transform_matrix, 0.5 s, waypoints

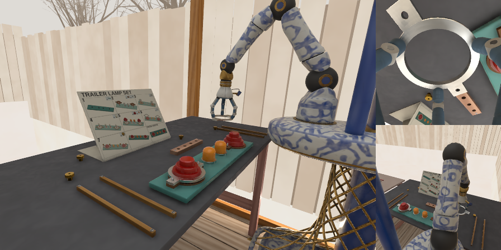R 474 13 128, 2 0 -100, -44 90 0, 93, tips 0 -54 146, 48 27 146, -48 28 146. Base. Camera 55 1001 319, 53 -82 -23, -83 -55 3
matrix: -0.898 -0.441 0.017 0.474 -0.441 0.898 0.004 0.013 -0.018 -0.004 -1.000 0.128; gripper: 0.093; thumb: 0.000 -0.054 0.146; index: 0.048 0.027 0.146; middle: -0.048 0.028 0.146
base: 0.000 0.000 0.000

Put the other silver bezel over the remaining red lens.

matrix: -0.872 -0.489 0.010 0.355 -0.489 0.872 0.011 0.145 -0.014 0.004 -1.000 0.110; gripper: 0.079; thumb: 0.000 -0.033 0.144; index: 0.020 0.011 0.141; middle: -0.019 0.011 0.141
